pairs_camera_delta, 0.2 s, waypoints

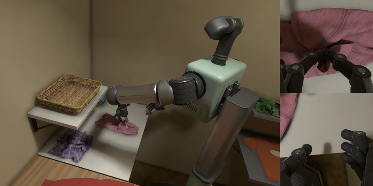R 72 151 1555, -71 50 50, 24 -49 84, 50, tips 0 -34 145, 23 33 147, 0 33 146, -23 33 147. L -135 218 1447, -5 75 66, 82 41 -40, 0, tips 0 10 146, 23 -79 145, 0 -7 148, -23 -83 143. Base. Camera 1833, 13 -84 -53

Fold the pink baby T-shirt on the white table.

R: position x=+0 y=+0 z=+0 thumb thumb_x=+0 thumb_y=+0 thumb_z=+0 index index_x=+0 index_y=+0 index_z=+0 middle middle_x=+0 middle_y=-1 middle_z=+0 ring ring_x=+0 ring_y=-1 ring_z=+0 | L: position x=+5 y=-10 z=-12 rotation rx=-1.3 ry=+2.2 rz=+1.9 thumb thumb_x=+0 thumb_y=-31 thumb_z=-19 middle middle_x=+0 middle_y=+45 middle_z=-34 ring ring_x=+0 ring_y=-5 ring_z=-4 | base forward=+0 left=+0 turn_left=+0.0
